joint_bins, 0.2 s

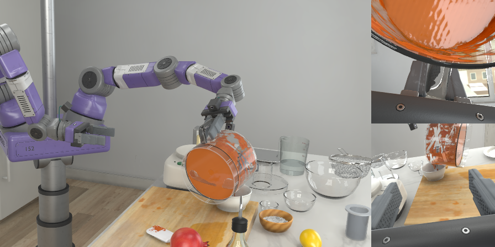R joints -3 49 4 139 137 75 -20, 425 70 254, 60 79 -5, 80 -61 0, 94. L joints 35 62 38 37 9 65 -103, 690 291 310, 52 -70 -48, 85 43 29, 19. Torso joints 394. Camera 1905 -461 696, -85 47 -24, 48 88 4

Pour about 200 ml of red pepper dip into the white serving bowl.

128 128 128 128 128 128 128 255 136 126 134 135 134 123 123 0 128
